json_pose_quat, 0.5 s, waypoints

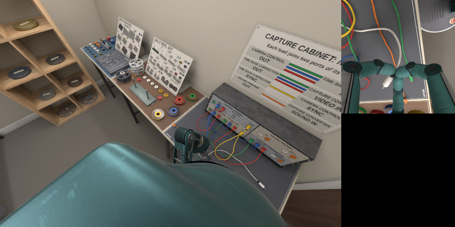R 333 89 935, 13 3 -99, -65 76 -6, 3, tips 0 -15 136, 3 2 136, -10 6 135. Base. Camera 81 48 1614, 40 37 -84, 68 -73 0
{"arm": {"position": [0.333, 0.089, 0.935], "rotation": [0.064, -0.346, 0.936, -0.010], "gripper": 0.003, "thumb": [0.000, -0.015, 0.136], "index": [0.003, 0.002, 0.136], "middle": [-0.010, 0.006, 0.135]}, "base": [0.000, 0.000, 0.000]}

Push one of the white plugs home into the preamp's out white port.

{"arm": {"position": [0.350, -0.096, 0.967], "rotation": [0.101, -0.083, 0.991, 0.033], "gripper": 0.000, "thumb": [0.000, -0.008, 0.132], "index": [-0.005, -0.003, 0.130], "middle": [-0.005, 0.003, 0.132]}}
